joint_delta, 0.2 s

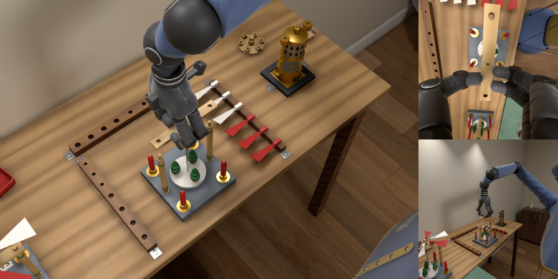R joints 133 12 -108 107 -70 37 14, 631 94 1092, 0 -1 -100, -99 15 0, 15, tips 0 -22 159, 15 16 160, -15 15 160. Torso joints 554. Base. Camera 192 506 1972, 35 -42 -84, -76 -64 0

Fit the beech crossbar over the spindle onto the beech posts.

R491502499506507492507485t500504498i500498499m500496498 B500500500
